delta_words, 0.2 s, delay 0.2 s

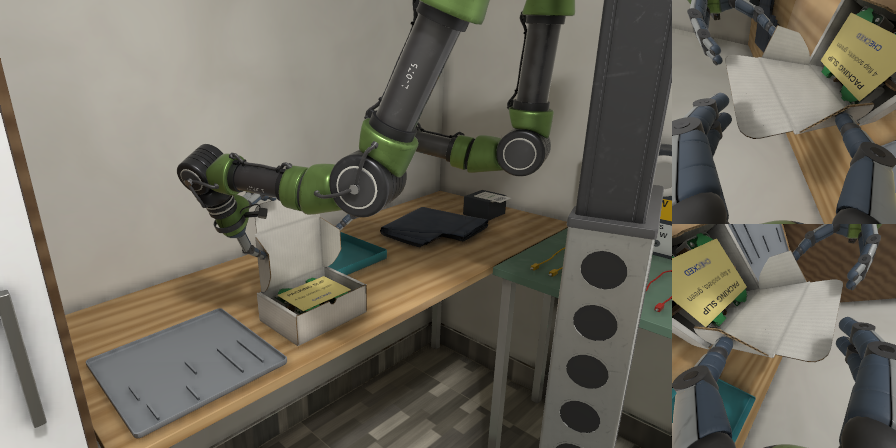R -41 399 1203, -81 49 -32, -49 -87 -7, 117, tips 0 -68 146, 12 67 147, -12 67 147. L -178 398 1082, 41 49 77, -12 87 -48, 118, tips 0 68 146, 12 -67 147, -12 -67 146. Base. Camera 653, -1 35 94, 100 3 0

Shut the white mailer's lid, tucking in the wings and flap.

R left 20 down 7 away 4 tipnear 6 cw 10 tipright 12 close 3t500503501i500499500m500500500 L left 2 down 7 away 19 tipnear 13 ccw 9 tipright 4 close 3t500498501i500500500m500500500 B500500500
